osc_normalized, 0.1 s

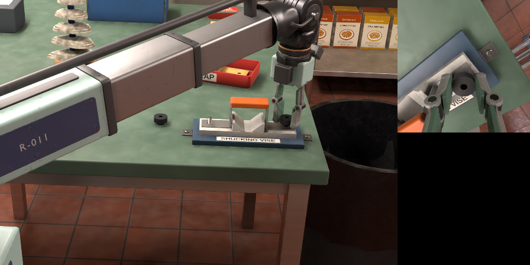R 574 -573 49, 0 0 -100, -57 -82 0, 28. Base. Camera -663 -397 653, 89 0 -46, 2 -100 4

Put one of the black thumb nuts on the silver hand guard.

[0.000, 0.000, 0.006, 0.000, 0.000, 0.045, 0.20, 0.000, 0.000, 0.000]
